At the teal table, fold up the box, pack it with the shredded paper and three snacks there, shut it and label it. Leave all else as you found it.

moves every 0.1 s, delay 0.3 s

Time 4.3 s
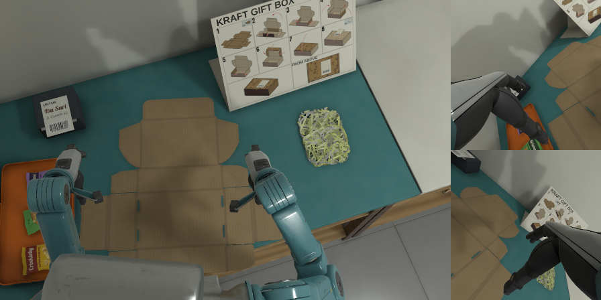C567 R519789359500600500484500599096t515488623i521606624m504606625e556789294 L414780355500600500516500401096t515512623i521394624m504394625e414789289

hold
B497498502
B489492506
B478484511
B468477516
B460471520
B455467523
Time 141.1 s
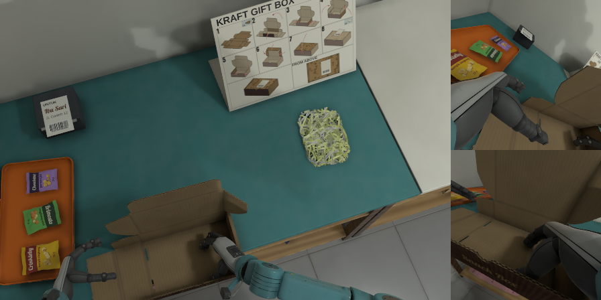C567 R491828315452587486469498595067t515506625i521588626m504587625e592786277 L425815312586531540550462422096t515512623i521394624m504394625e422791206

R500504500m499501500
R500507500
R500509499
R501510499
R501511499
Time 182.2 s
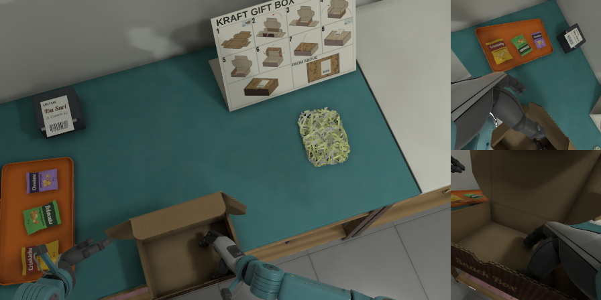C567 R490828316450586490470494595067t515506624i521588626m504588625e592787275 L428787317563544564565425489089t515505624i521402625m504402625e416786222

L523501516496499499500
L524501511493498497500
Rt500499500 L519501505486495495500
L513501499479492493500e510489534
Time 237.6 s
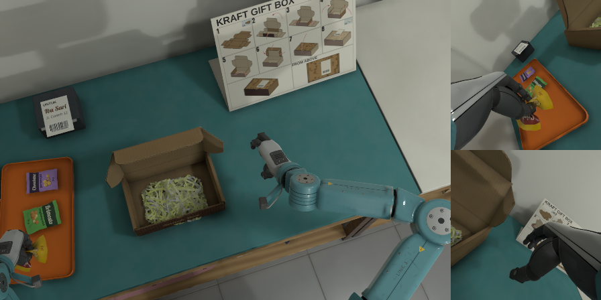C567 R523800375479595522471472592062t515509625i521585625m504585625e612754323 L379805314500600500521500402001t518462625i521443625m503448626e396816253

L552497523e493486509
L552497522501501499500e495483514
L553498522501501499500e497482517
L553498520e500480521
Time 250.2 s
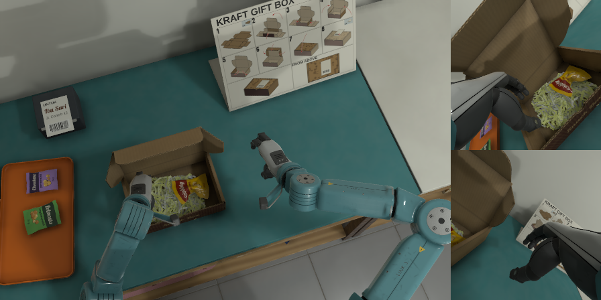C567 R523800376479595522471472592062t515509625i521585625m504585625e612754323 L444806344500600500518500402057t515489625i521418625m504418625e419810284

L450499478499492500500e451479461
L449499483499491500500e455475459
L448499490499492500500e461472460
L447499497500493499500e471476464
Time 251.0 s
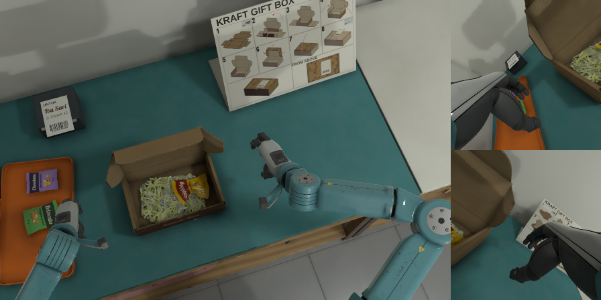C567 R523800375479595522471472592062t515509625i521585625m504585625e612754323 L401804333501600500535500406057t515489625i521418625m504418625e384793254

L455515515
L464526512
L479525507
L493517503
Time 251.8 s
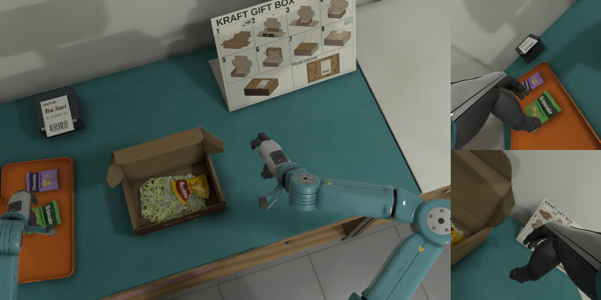C567 R523800375479595522471472592062t515509625i521585625m504585625e612754323 L377814340500600500535500407057t515489625i521418625m504418625e383794251

L499517498
L499533497
L499535498
L499527499
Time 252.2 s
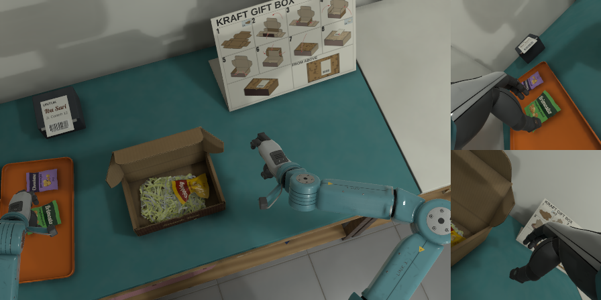C567 R523800375479595522471472592062t515509625i521585625m504585625e612754323 L377817340500600500535500407057t515489625i521418625m504418625e383795250

L500516500
hold
hold
Lm500500501
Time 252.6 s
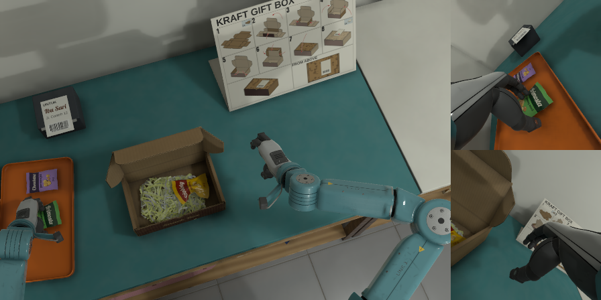C567 R523800375479595522471472592062t515509625i521585625m504585625e612754323 L377828339500600500535500406057t515489625i521418625m504417625e384800247

hold
Lt502490500i500505500m500505500
Lt501491500i502503501m499503501
Lt500491500i502503501m499503501
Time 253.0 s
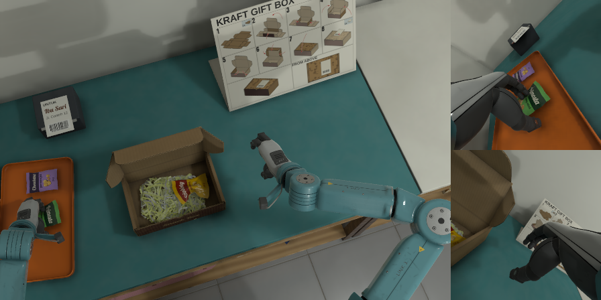C567 R523800375479595522471472592062t515509625i521585625m504585625e612754323 L377828339500600500535500407057t515489624i521418625m504417625e384800247

Lt500492500i502503501m499503501
Lt500492500i501504500m500504501
Lt501492500i500505500m500504501
Lt501492500i500505500m500504500
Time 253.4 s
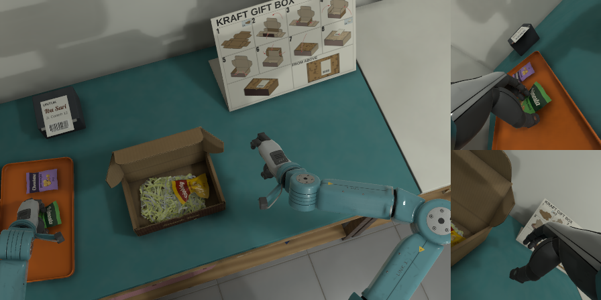C567 R523800375479595522471472592062t515509625i521585625m504585625e612754323 L377828339500600500535500407042t516478625i523422626m503422626e384800247

Lt501492500i500505500m500505500
Lt501492500i500505500m500505500
Lt501491499i499505500m500505500
Lt501491499i499505500m500505500
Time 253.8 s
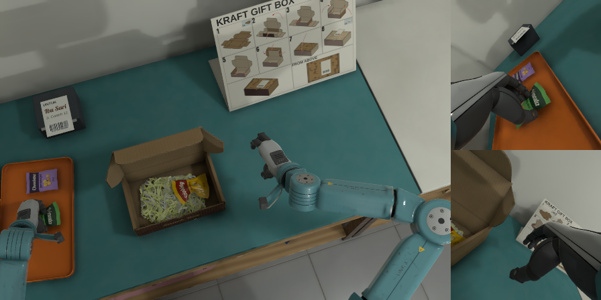C567 R523800375479595522471472592062t515509625i521585625m504585625e612754323 L377828339500600500535500407029t517470625i523427626m503426627e384800247

Lt501490498i499506499m500506499
Li500506499m500506499
Li500506499m500506499
Li500505499m501506499
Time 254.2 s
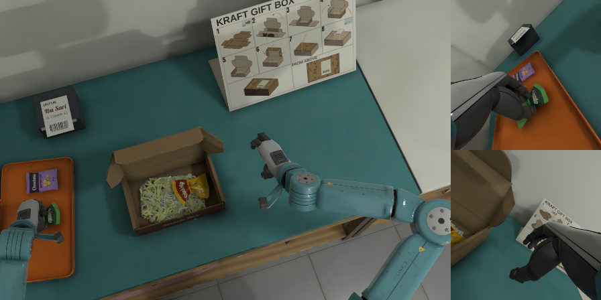C567 R523800375479595522471472592062t515509625i521585625m504585625e612754323 L377828339500600500535500406016t518462624i522431626m503431627e384800247

Lt497501500i498505499
Lt497499501i498507500m501507499
Li499506500
Lt499496500i500506500m500506499
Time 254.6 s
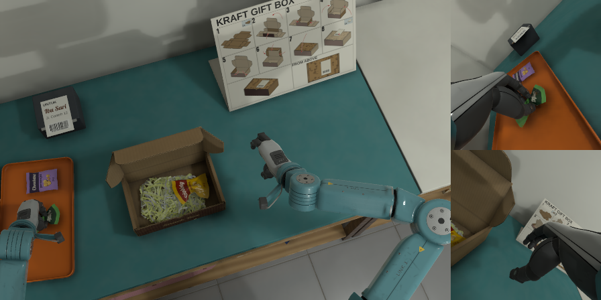C567 R523800375479595522471472592062t515509625i521585625m504585625e612754323 L377828339500600500535500407010t518460624i522435626m504435626e384800247

Lt500492499i500508499m500506499
Li500508499m500506500
Lt500498499i500508499m500506500
Li500503499m500507499
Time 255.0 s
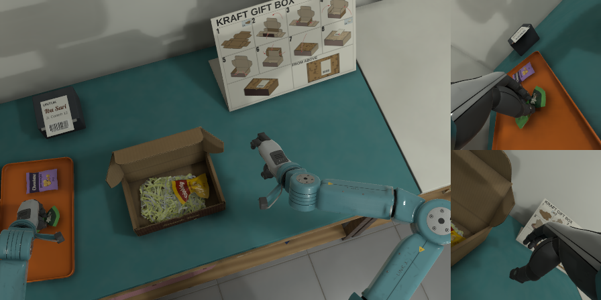C567 R523800375479595522471472592062t515509625i521585625m504585625e612754323 L377828339500600500535500407006t515461625i521440626m504441626e384800247

Lm500508499
Lm500508499
Lm500505499
Lt500491497i499506498m501503497
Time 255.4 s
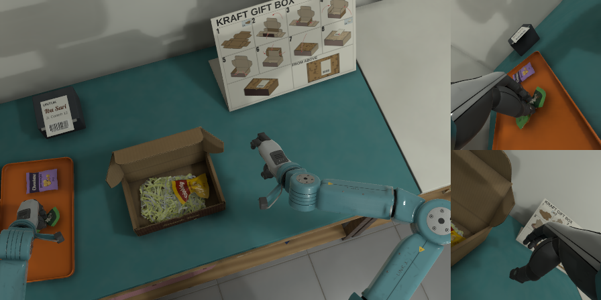C567 R523800375479595522471472592062t515509625i521585625m504585625e612754323 L377828339500600500535500407004t515462626i522442626m504445626e384800247

Lt500485495i499510497m501504497
Lt501482494i499512496m501506497
L500500500
L500493500
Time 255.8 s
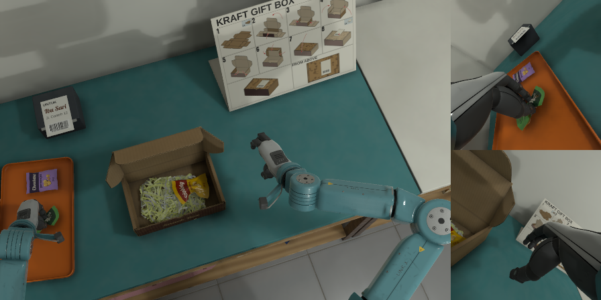C567 R523800375479595522471472592062t515509625i521585625m504585625e612754323 L377828339500600500535500407002t516461625i521444626m504447626e384800247

L500483500
L500469500m500507496
L500461500
L500457500
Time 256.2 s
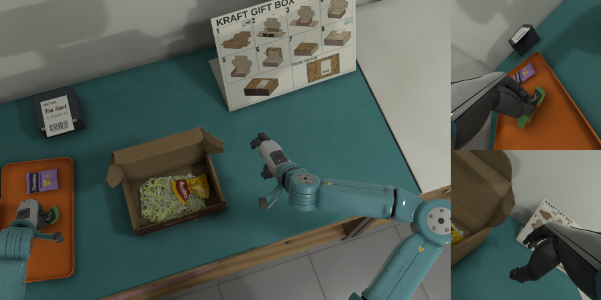C567 R523800375479595522471472592062t515509625i521585625m504585625e612754323 L377823339500600500536500407000t516461625i522444626m504446627e384799247

L500460500
L500475500
hold
L500500500
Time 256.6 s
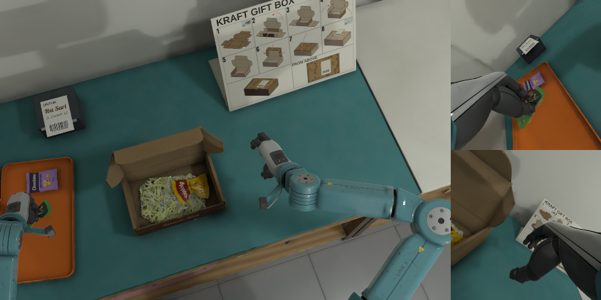C567 R523800375479595522471472592062t515509625i521585625m504585625e612754323 L377806339500600500535500407000t516461625i522444626m503447626e383792252

hold
hold
hold
hold
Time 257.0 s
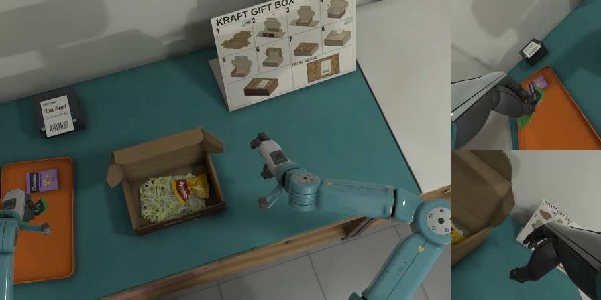C567 R523800375479595522471472592062t515509625i521585625m504585625e612754323 L377806339500600500536500407000t516460625i522444626m503447626e383791253

hold
hold
hold
hold
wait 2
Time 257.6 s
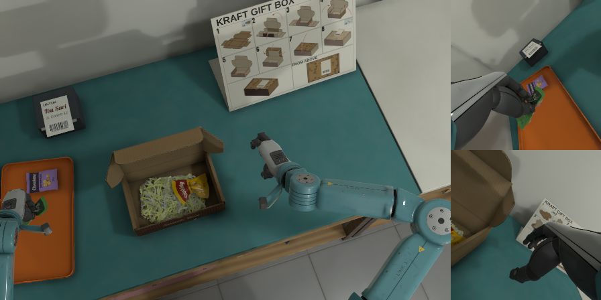C567 R523800375479595522471472592062t515509625i521585625m504585625e612754323 L377806339500600500536500407000t516460625i522444626m503447626e383791253

hold
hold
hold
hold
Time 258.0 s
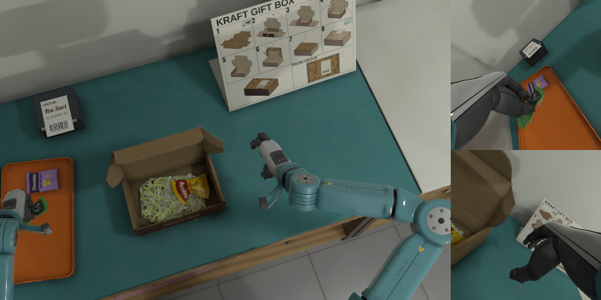C567 R523800375479595522471472592062t515509625i521585625m504585625e612754323 L377806339500600500536500407000t516460625i522444626m503447626e383791253

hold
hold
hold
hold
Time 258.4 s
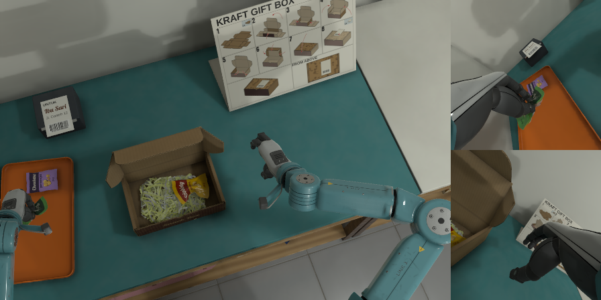C567 R523800375479595522471472592062t515509625i521585625m504585625e612754323 L377806339500600500536500407000t516460625i522444626m503447626e383791253

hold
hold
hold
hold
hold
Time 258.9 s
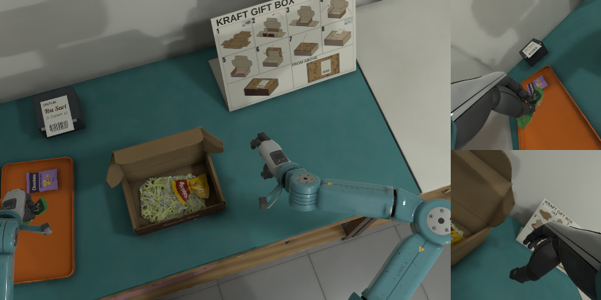C567 R523800375479595522471472592062t515509625i521585625m504585625e612754323 L377806339500600500536500407000t516460625i522444626m503447626e383791253

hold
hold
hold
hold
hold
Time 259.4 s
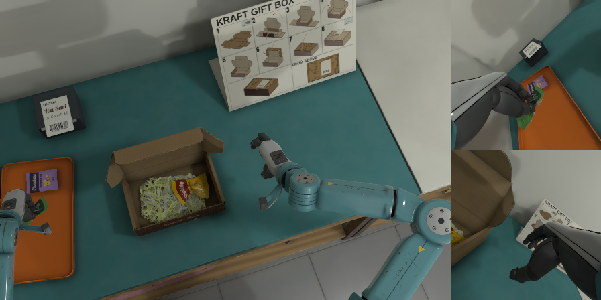C567 R523800375479595522471472592062t515509625i521585625m504585625e612754323 L377806339500600500536500407000t517460625i522444626m503447626e383791253

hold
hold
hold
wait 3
L522498494500504500500
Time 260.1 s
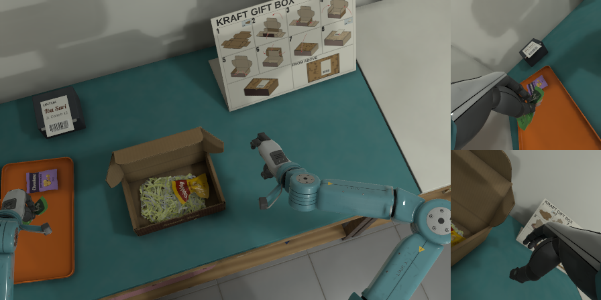C567 R523800375479595522471472592062t515509625i521585625m504585625e612754323 L377806339500600500536500407000t517460625i522444626m503447626e383791253

L545497487500507500500
L555497483500508500500
L556497484500508500500
L557498489499507500500
L557498494499506499500
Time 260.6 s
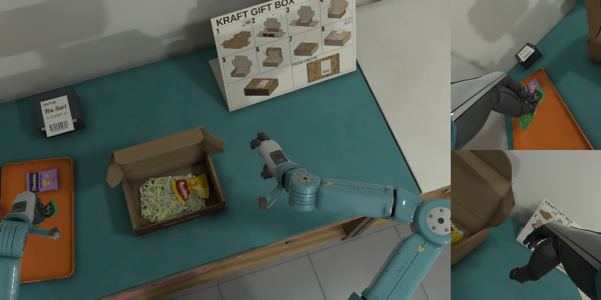C567 R523800375479595522471472592062t515509625i521585625m504585625e612754323 L392805335500600500528500404000t517460625i522444626m503447626e383793251

L557498501500504499500
L556499506500503500500
L556500513e520494536
L554501518e523491538
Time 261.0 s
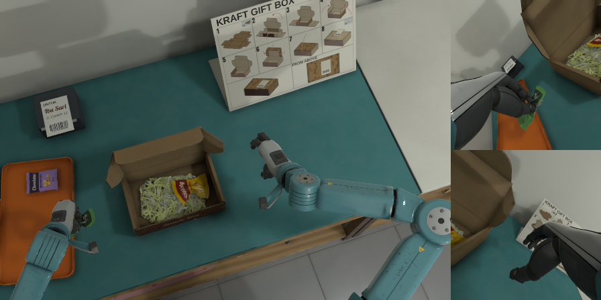C567 R523800375479595522471472592062t515509625i521585625m504585625e612754323 L414804332500600500520500402000t517460625i522444626m503448626e387796259

L551502524e529495539
L548505529
L544509534
L537516534
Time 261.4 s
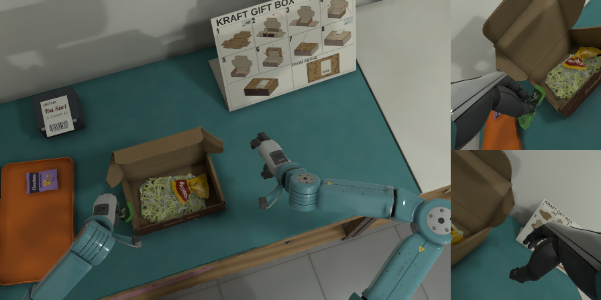C567 R523800375479595522471472592062t515509625i521585625m504585625e612754323 L437804339500600500518500402000t517460625i522444626m503448626e397794275

L522529528
L507539519
L499540509
L498532503
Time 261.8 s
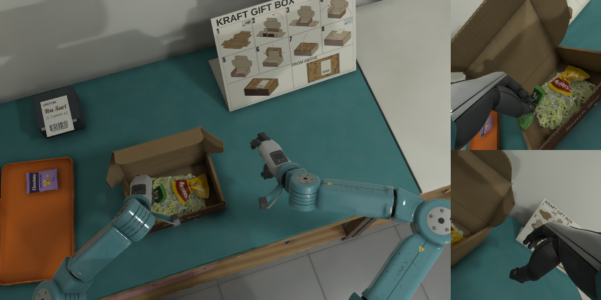C567 R523800375479595522471472592062t515509625i521585625m504585625e612753323 L454809353500600499518500402000t517460625i522444626m503448626e411795287

L499518501
hold
L500501500
hold
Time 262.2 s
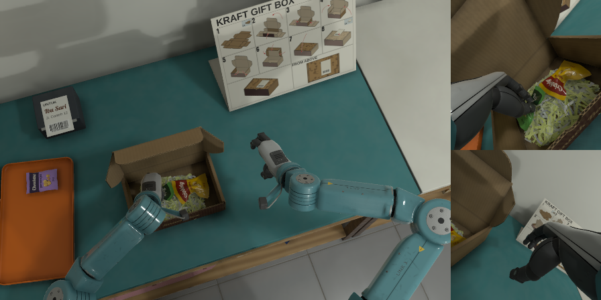C567 R523800375479595522471472592062t515509625i521585625m504585625e612754323 L455825357500600500518500402000t517460625i522444626m503448626e411802284

hold
hold
hold
hold
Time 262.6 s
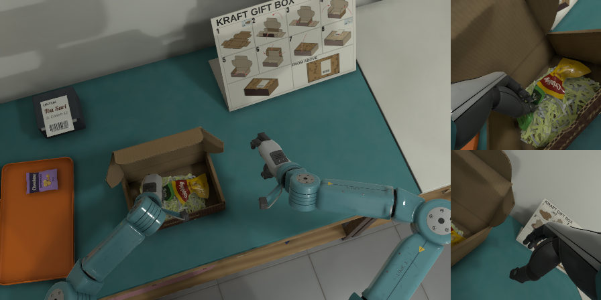C567 R523800375479595522471472592062t515509625i521585625m504585625e612754323 L455825357500600500518500402000t517460625i522444626m503448626e411802284

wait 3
Lt499488495i499508497m501502498
L500499500t499502499i499496499m500491500
L500498500t498519500i499482500m500483500
L500498500t498524500i499480500m500480500
L500498500t499523500i500481500m501484500
L500495499t500512499i500491499m500488500
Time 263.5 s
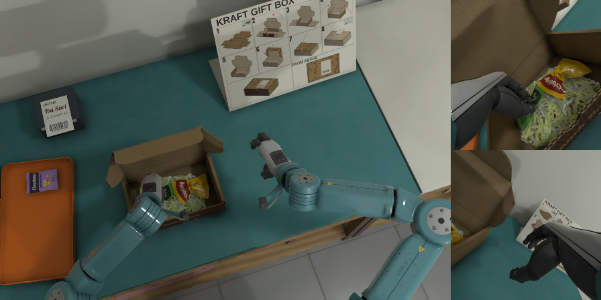C567 R523800375479595522471472592062t515509625i521585625m504585625e612754323 L455824357500600500518500402010t516464625i521439625m504440625e411802284

L500476497
L498458493t500501500e496478508
L486459483m500499500e485479499
L473470472
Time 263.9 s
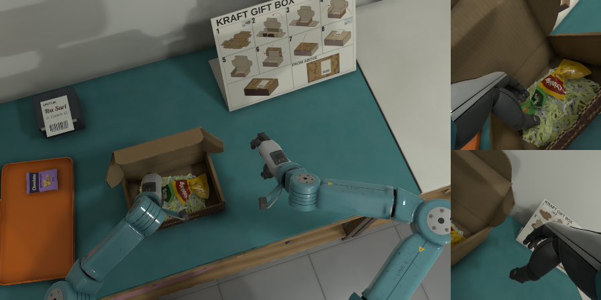C567 R523800376479595522471472592062t515509625i521585625m504585625e612754323 L455817356500600500518500402049t515485624i521421625m504422625e411800285

L463482466
L459490466
L455496469
L451498473
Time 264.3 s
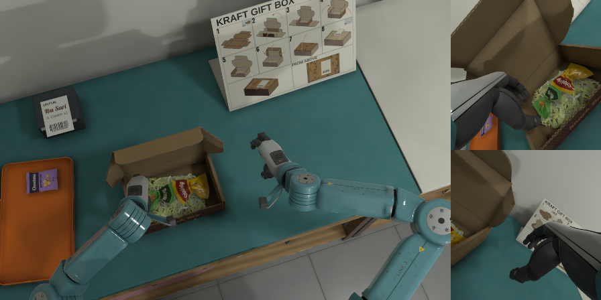C567 R523800375479595522471472592062t515509625i521585625m504585625e612754323 L445806345500600501518501402050t515486625i521421625m504421625e402794280

L448499480
L447499487
L447499500
L449499514
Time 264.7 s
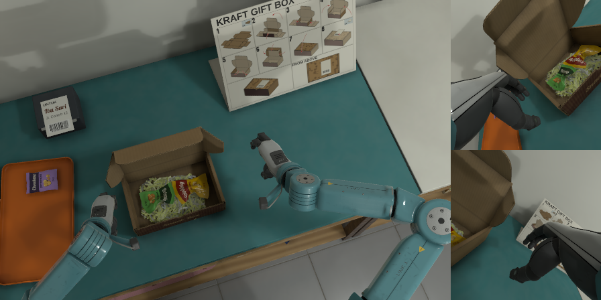C567 R523800375478595522471472592062t515509625i521585625m504585625e612754323 L425805334500600500518500402050t515486625i521421625m504421625e388795262

L454499527
L458498535
L460498538
L460498539
